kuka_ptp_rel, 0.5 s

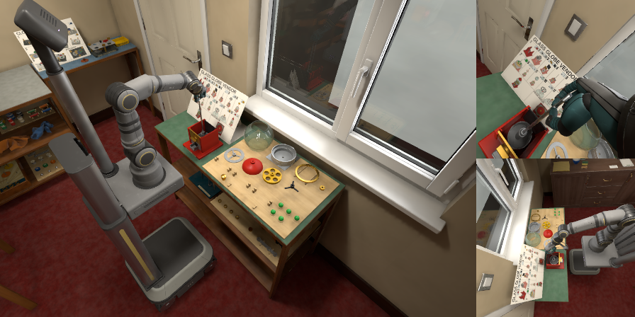R joints -1 -5 5 115 24 37 -18, 458 116 1113, -7 20 -98, 97 24 -2, 0, tips 14 29 89, 16 45 92, 6 37 55. Torso joints 586. Base. Camera -182 -845 1920, 47 49 -74, 73 -69 0

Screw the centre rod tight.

PTP_REL {A1 11.69, A2 3.50, A3 27.60, A4 -4.39, A5 -49.42, A6 18.82, A7 89.09}
SET_middle({middle_x 0.0, middle_y 0.0, middle_z -1.6})
